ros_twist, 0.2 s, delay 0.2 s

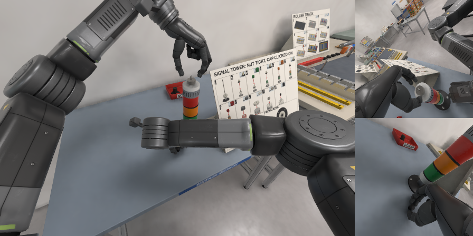R 491 114 15, 0 0 -100, 94 -33 0, 19, tips 15 30 124, 24 64 125, 6 64 125, -10 40 66, -22 39 60. L 591 85 276, 0 -1 -100, -13 99 -1, 40, tips 16 -20 124, 24 -74 125, 6 -75 125, -10 -41 61, -22 -40 55. Base. Head 13 31. Camera 183 23 464, 71 20 -67, 23 -97 -5

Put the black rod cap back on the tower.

right_twist: {linear: {x: 0.000, y: 0.000, z: 0.000}, angular: {x: 0.00, y: 0.00, z: 0.00}}
right_gripper: {position: 0.006}
right_thumb: {thumb_x: 0.000, thumb_y: 0.012, thumb_z: 0.000}
right_index: {index_x: 0.000, index_y: -0.015, index_z: 0.000}
right_middle: {middle_x: 0.000, middle_y: -0.014, middle_z: 0.000}
right_ring: {ring_x: 0.000, ring_y: 0.000, ring_z: 0.000}
right_little: {little_x: 0.000, little_y: 0.000, little_z: 0.000}
left_twist: {linear: {x: 0.000, y: -0.001, z: 0.018}, angular: {x: 0.00, y: 0.00, z: 0.00}}
left_gripper: {position: 0.039}
left_thumb: {thumb_x: 0.000, thumb_y: 0.000, thumb_z: 0.000}
left_index: {index_x: 0.000, index_y: 0.000, index_z: 0.000}
left_middle: {middle_x: 0.000, middle_y: 0.000, middle_z: 0.000}
left_ring: {ring_x: 0.000, ring_y: 0.000, ring_z: 0.000}
left_little: {little_x: 0.001, little_y: 0.002, little_z: 0.006}
cmd_vel: {linear: {x: 0.000, y: 0.000}, angular: {z: 0.00}}
head: {pan: 0.00, tilt: 0.00}
